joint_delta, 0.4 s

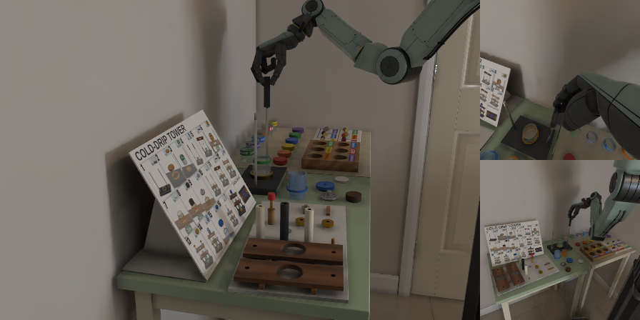R joints 69 32 89 38 -95 -15, 445 -507 313, 25 31 -92, 82 -57 3, 11, tips 19 41 149, 30 71 150, 8 71 149, -13 51 67. Torso joints 781. Base. Camera 1053 879 529, -33 -89 -30, -94 35 -1

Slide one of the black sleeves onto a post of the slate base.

R500494493500510491489t500506498i499497499m500496498r500499501 B500500500
